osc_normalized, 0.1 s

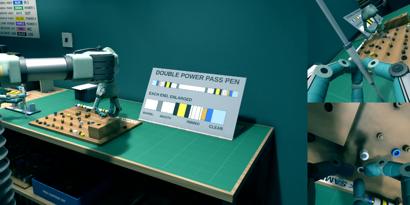R 595 -222 39, 0 0 -100, 12 99 0, 18, tips 0 -17 133, 15 9 132, -14 9 132. L 465 149 110, 54 -84 -1, -84 -54 1, 5, tips 0 15 147, 6 -6 143, -5 -6 143. Base. Camera -281 -974 446, 82 50 -29, 52 -85 0

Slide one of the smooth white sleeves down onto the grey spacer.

[0.003, 0.010, 0.000, 0.000, 0.000, 0.000, 0.74, 0.000, 0.000, 0.000, 0.000, 0.000, 0.000, 0.000, 0.000, 0.000, 0.000, 0.000, 0.000, 0.000, 0.000, 0.000, 0.98, 0.000, 0.000, 0.000, 0.000, 0.000, 0.000, 0.000, 0.000, 0.000, 0.000, 0.000, 0.000]
